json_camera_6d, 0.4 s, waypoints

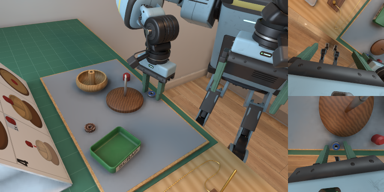R 26 -12 664, -9 78 62, -75 -46 47, 46. L 210 -1 430, -9 77 63, -86 -38 35, 110. Base. Camera 426, 9 -77 -63
{"right": {"position": [0.026, -0.012, 0.664], "rotation": [-0.655, 0.424, -0.626, -0.750, -0.465, 0.470], "gripper": 0.046}, "left": {"position": [0.210, -0.001, 0.430], "rotation": [-0.506, 0.507, -0.698, -0.858, -0.379, 0.347], "gripper": 0.110}, "base": [0.000, 0.000, 0.000]}

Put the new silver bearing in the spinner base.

{"right": {"position": [0.026, -0.012, 0.664], "rotation": [-0.654, 0.424, -0.626, -0.751, -0.465, 0.470], "gripper": 0.004}, "left": {"position": [0.210, -0.001, 0.430], "rotation": [-0.506, 0.507, -0.698, -0.858, -0.379, 0.347], "gripper": 0.110}, "base": [0.000, 0.000, 0.000]}
